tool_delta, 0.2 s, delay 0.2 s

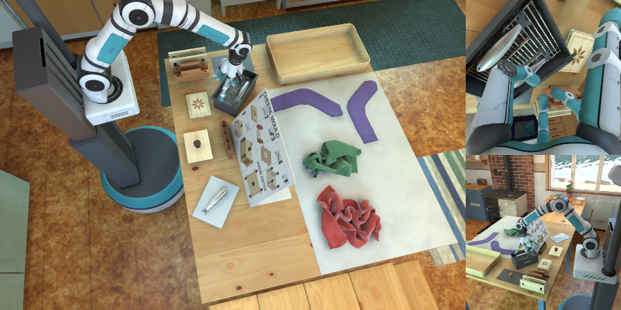R -16 1107 835, -27 96 2, -84 -25 48, 27, tips 0 -22 132, 109 -35 133, 12 17 132, -13 17 132, -112 -36 130. Base. Camera 1252, 2 92 38, 100 -2 0

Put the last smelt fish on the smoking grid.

R521510490508489560505t500498500i504499496m501502500r499502500l499500499 B500500500
